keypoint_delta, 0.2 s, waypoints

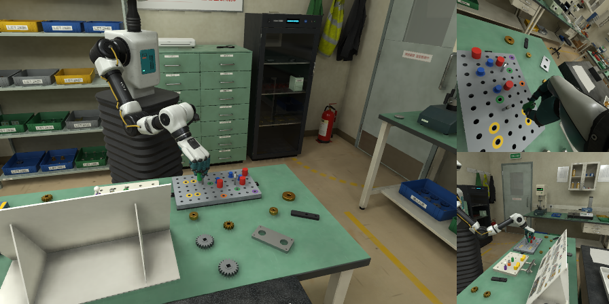R -89 527 875, 0 100 0, 82 1 -57, 5, tips 15 32 124, 16 59 125, 7 45 63, -10 42 56, -22 42 51. Base. Camera 624, 1 45 89, 100 -3 0

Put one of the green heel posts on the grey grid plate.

R555500508506500495498500501t502517495i503484494m500500500r500500500l501499500 B500500500
